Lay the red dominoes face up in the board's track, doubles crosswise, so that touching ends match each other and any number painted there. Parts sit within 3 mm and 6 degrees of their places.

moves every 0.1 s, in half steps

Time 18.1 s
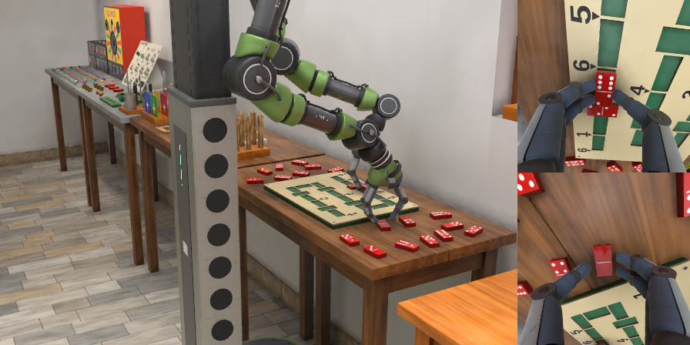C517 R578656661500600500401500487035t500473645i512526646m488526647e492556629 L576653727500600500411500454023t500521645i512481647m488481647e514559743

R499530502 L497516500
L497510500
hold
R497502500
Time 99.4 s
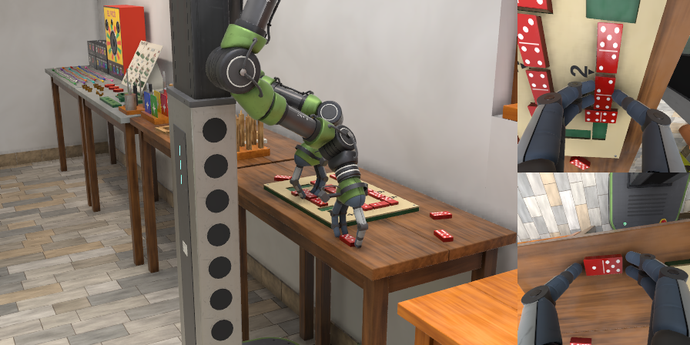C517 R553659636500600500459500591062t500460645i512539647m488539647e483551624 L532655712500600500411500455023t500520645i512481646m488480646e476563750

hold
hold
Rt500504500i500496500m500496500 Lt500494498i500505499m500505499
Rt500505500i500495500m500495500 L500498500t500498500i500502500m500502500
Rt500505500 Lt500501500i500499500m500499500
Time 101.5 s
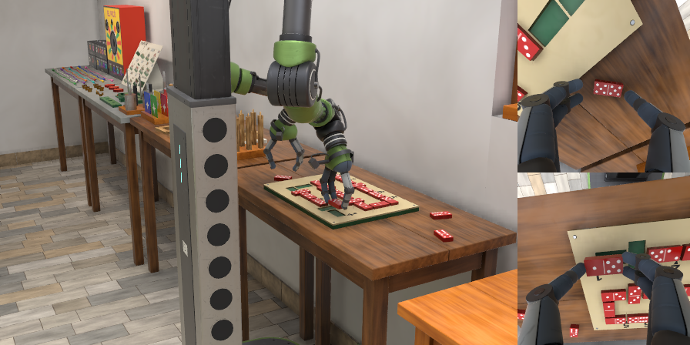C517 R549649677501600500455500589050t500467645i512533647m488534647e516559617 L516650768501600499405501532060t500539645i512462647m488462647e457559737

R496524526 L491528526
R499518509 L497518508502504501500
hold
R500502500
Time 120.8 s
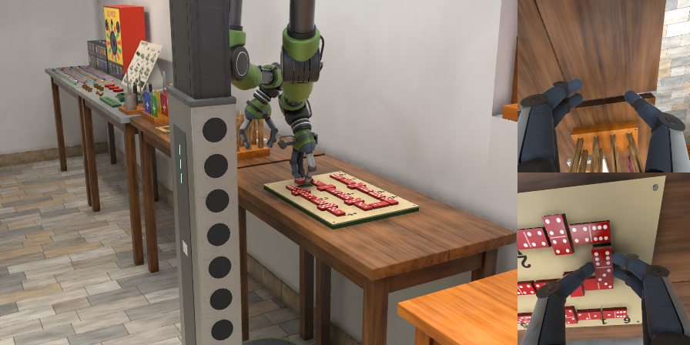C517 R530652741500600500454500589022t500479645i512519647m488519647e524556680 L495638797500600500402500479060t500539646i512462647m488462647e475561726

R498514499500502500500
R498518499
R500516497
R498510499
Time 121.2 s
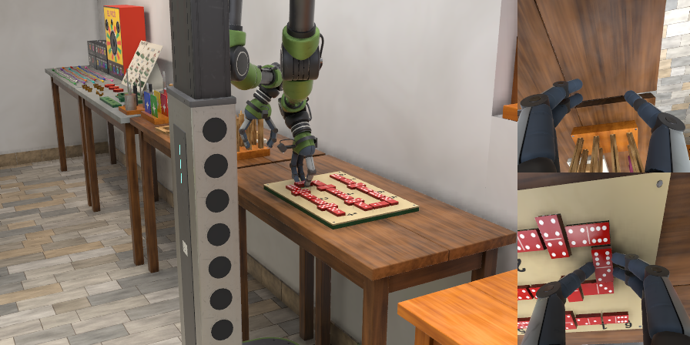C517 R530655741500600500455500589022t500479645i512519647m488519647e524555683 L495638797500600500402500479060t500539646i512462647m488462647e475561726

hold
R500502497
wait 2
R501500496
R501498496
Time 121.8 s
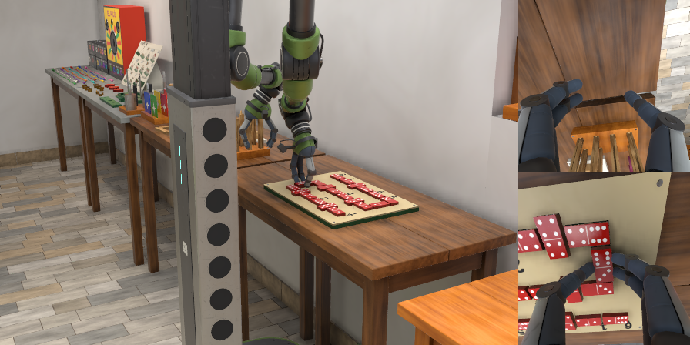C517 R530655741500600500455500589022t500479645i512519647m488519647e524554683 L495638797500600500402500479060t500539646i512462647m488462647e475561726

R501500496
hold
R500502497
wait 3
Rt500504499i500496499m500497499
R501500496t500501500i500499500m500499500
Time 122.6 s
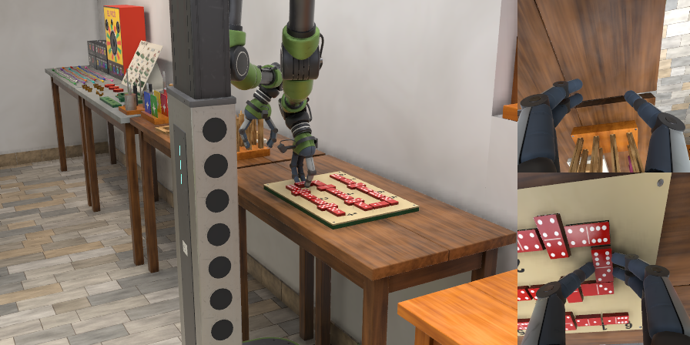C517 R530655741500600500455500589022t500479645i512519647m488519647e524554683 L495638797500600500402500479060t500539646i512462647m488462647e475561726

Rt500498500i500502500m500502500
R500498497t500497500i500503500m500503500
R500490497503500500500t500496500i500504500m500504500
R500478497506500499500t500495500i500507500m500506500
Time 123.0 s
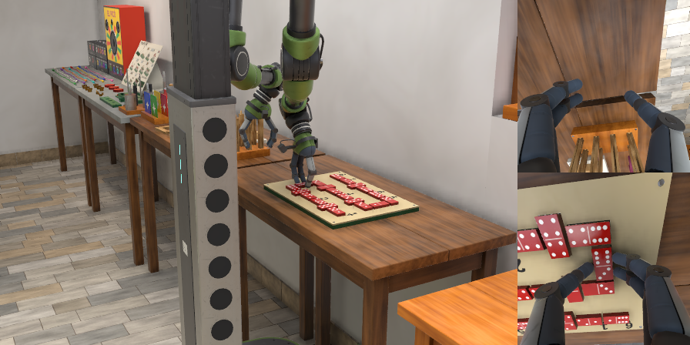C517 R530655741500600500455500589027t500477645i512521647m488521647e524555682 L495638797500600500402500479060t500539646i512462647m488462647e475561726

R499456492513500499500t500497500i500505500
R500438483520500500500m500503500
R506424460527500497500
R514420433530500497500
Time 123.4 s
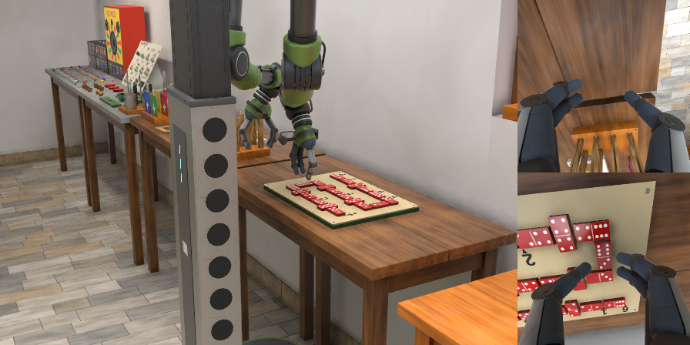C517 R531646739500599510455491589036t500473645i512526647m488526647e524560667 L495638797500600500402500479060t500539646i512462647m488462647e475561726

R523432400522500496500
R528452375514500495500
R533474359
R535488353499500494500
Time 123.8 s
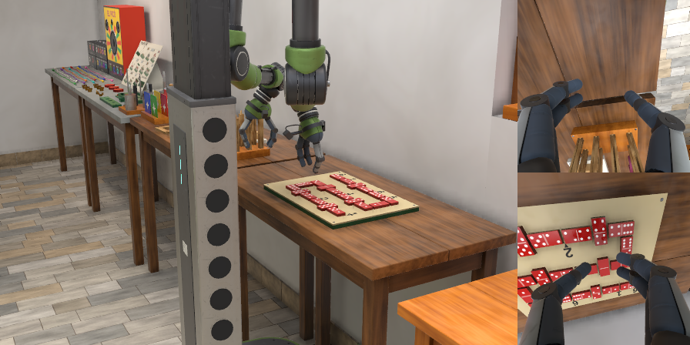C517 R535636720503598520455483588036t500473645i512526647m488526647e525563640 L495638797500600500402500479060t500539646i512462647m488462647e475561726

R534498350494502495500
R533502351488502496500
R535504353484502498500
R535506353480500500500
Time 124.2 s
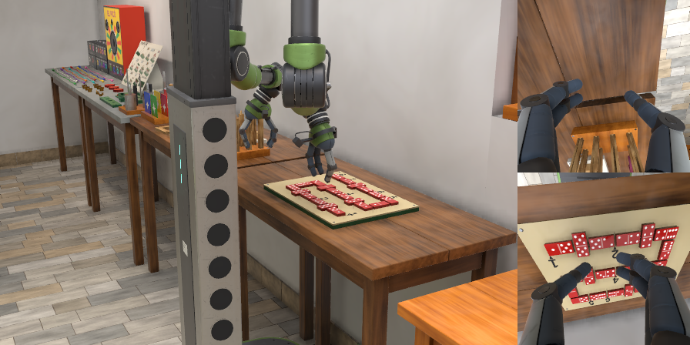C517 R541636698504599516455487588036t500473645i512526647m488526647e522560619 L495638797500600500402500479060t500539646i512462647m488462647e475561726

R535506353478500504500
R535506353478500506500
R534504354483500507500
R534504354486500505500
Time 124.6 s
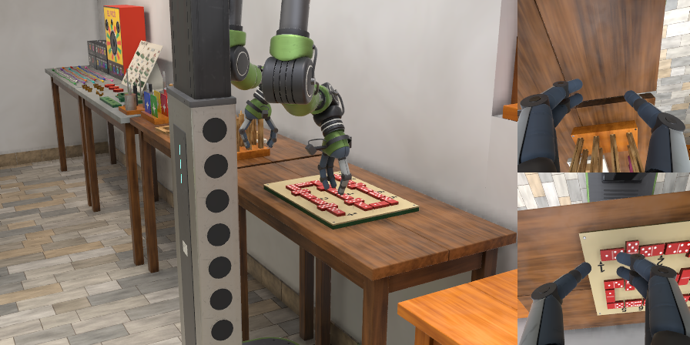C517 R548637669501600503455497589036t500473645i512526647m488526647e511555607 L495638797500600500402500479060t500539646i512462647m488462647e475561726

R530502366
R527500381
R521500406
R517500428
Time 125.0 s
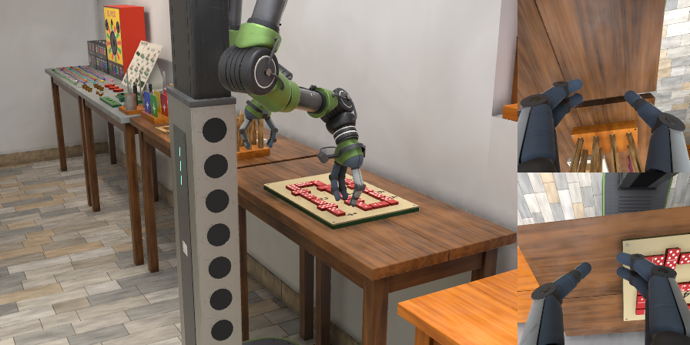C517 R553638648499600500455499590036t500473645i512526647m488526647e490549607 L495638796500600500402500479060t500539646i512462647m488462647e475561726

R512500452
R508500471
R506500485
hold
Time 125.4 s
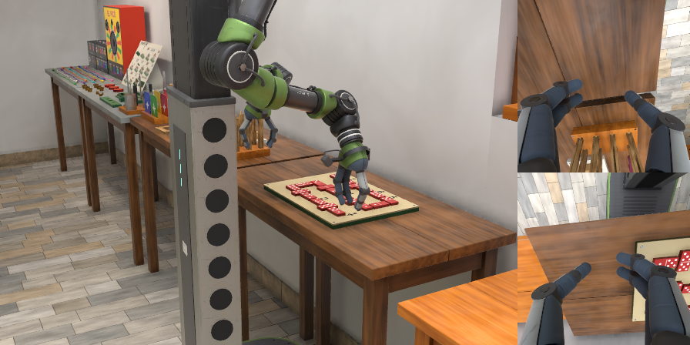C517 R554638642500600500455500589036t500473645i512526647m488526647e481547614 L495638797500600500402500479060t500539646i512462647m488462647e475561726

hold
hold
hold
hold
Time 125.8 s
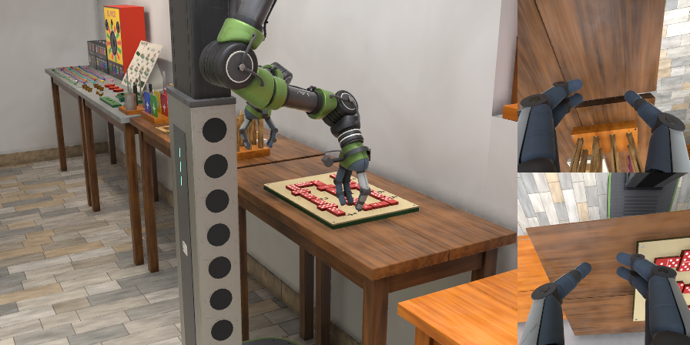C517 R555638642500600500455500589036t500473645i512526647m488526647e481547614 L495638797500600500402500479060t500539646i512462647m488462647e475561726

hold
hold
hold
hold
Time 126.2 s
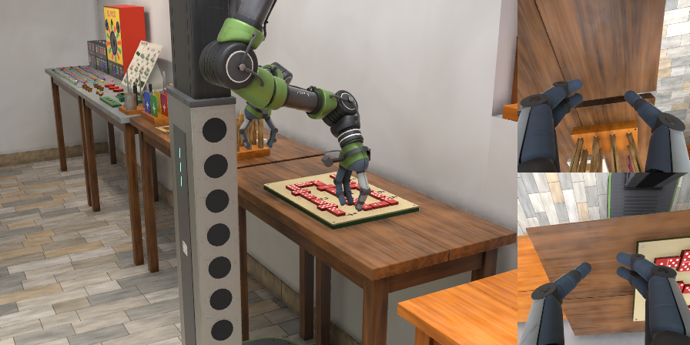C517 R555638642500600500455500589036t500473645i512526647m488526647e481547614 L495638797500600500402500479060t500539646i512462647m488462647e475561726

done
